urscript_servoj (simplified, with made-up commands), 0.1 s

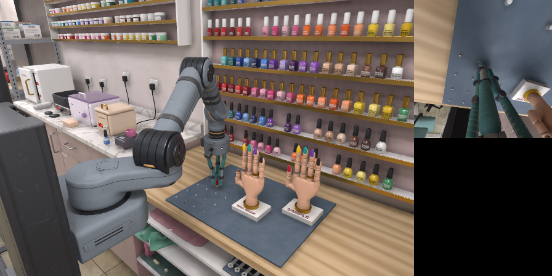R joints 34 -56 51 93 -11 42 -53, 570 69 33, 0 0 -100, 90 -44 0, 16. Torso joints 762. Base. Camera -187 -622 620, 67 65 -36, 69 -72 -2
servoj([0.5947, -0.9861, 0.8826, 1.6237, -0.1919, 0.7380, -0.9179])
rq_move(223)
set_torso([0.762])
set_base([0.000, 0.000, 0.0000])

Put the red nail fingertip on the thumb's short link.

servoj([0.5917, -0.9827, 0.8525, 1.6304, -0.1995, 0.7648, -0.9170])
rq_move(235)
